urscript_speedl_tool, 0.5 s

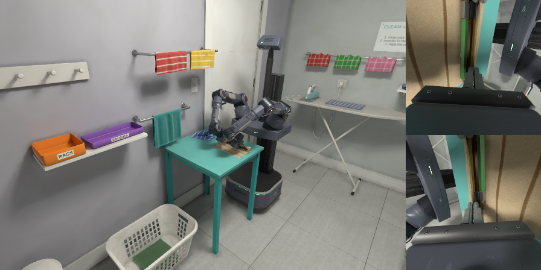R 207 753 1631, 54 64 55, -45 77 -46, 2. L 305 753 1537, 53 64 55, 45 -77 46, 2. Base. Camera 796, 0 40 92, 100 -1 0

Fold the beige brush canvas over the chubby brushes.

speedl(in_tool([0.000, -0.019, 0.000, 0.00, 0.00, 0.00]), a=5) # right
rq_move(180) # right
speedl(in_tool([0.001, 0.017, 0.000, 0.00, 0.00, 0.00]), a=5) # left
rq_move(181) # left
set_base([0.000, 0.000, 0.000])
